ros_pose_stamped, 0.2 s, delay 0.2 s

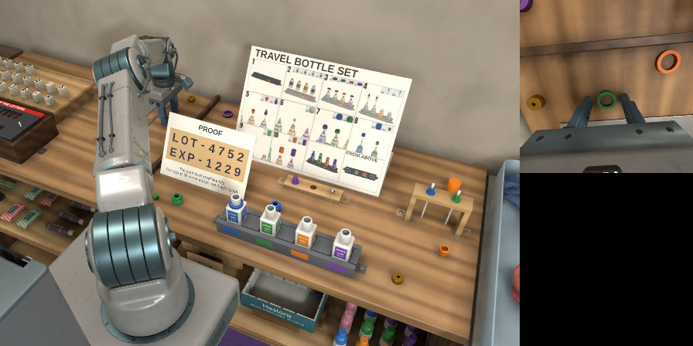R 663 364 15, 0 0 -100, -100 -2 0, 50. Base. Camera -251 -364 832, 66 31 -68, 42 -91 0
pose: {position: {x: 0.6626, y: 0.3640, z: 0.0148}, orientation: {x: -0.715, y: 0.699, z: 0.000, w: 0.002}}
gripper: {position: 0.0497}
base: {forward: 0.0000, left: 0.0000, turn_left: 0.000}

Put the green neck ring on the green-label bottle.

pose: {position: {x: 0.6625, y: 0.3643, z: 0.0120}, orientation: {x: -0.715, y: 0.700, z: 0.000, w: 0.003}}
